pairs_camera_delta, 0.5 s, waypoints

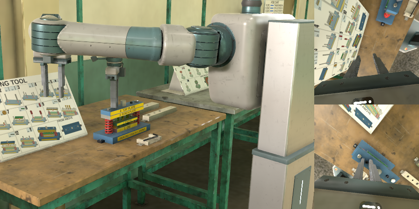R -181 -1 1743, -2 97 24, 11 -24 96, 18. L -387 -40 1540, -2 97 25, 98 7 -17, 49. Base. Camera 579, 3 -97 -24

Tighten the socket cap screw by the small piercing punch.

R: position x=+1 y=+0 z=+0 rotation rx=+0.0 ry=+2.0 rz=+0.4 grip=-18 | L: position x=+0 y=+0 z=+0 | base forward=+0 left=+0 turn_left=+0.0
